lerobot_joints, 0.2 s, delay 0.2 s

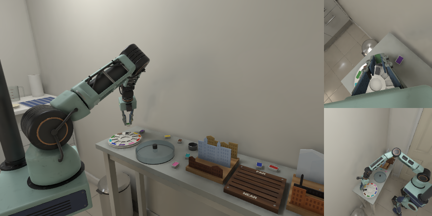R joints -14 62 56 84 124 -38 1, 439 539 85, 8 42 -90, 99 -16 1, 21. Torso joints 366. Base. Camera 59 -591 504, 47 84 -28, 87 -50 -4
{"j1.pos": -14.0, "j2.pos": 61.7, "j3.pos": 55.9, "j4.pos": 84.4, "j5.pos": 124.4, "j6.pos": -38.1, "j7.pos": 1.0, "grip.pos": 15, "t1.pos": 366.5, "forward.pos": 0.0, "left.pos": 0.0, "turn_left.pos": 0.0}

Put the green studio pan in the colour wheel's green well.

{"j1.pos": -8.1, "j2.pos": 66.3, "j3.pos": 64.2, "j4.pos": 86.4, "j5.pos": 126.3, "j6.pos": -43.5, "j7.pos": -18.9, "grip.pos": 11, "t1.pos": 366.5, "forward.pos": -0.1, "left.pos": 0.0, "turn_left.pos": 0.0}
